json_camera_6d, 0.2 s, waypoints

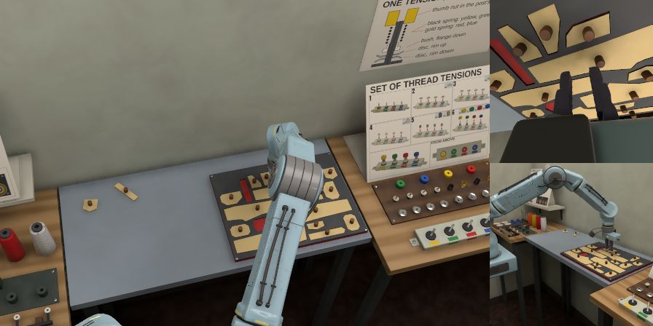R 91 55 1622, -5 60 80, 98 -11 14, 21. Base. Camera 1343, 5 -63 -78
{"arm": {"position": [0.091, 0.055, 1.622], "rotation": [-0.171, -0.792, 0.586, 0.984, -0.105, 0.145], "gripper": 0.021}, "base": [0.000, 0.000, 0.000]}

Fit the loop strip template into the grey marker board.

{"arm": {"position": [0.027, 0.055, 1.618], "rotation": [-0.171, -0.799, 0.577, 0.984, -0.108, 0.142], "gripper": 0.021}, "base": [0.000, 0.000, 0.000]}
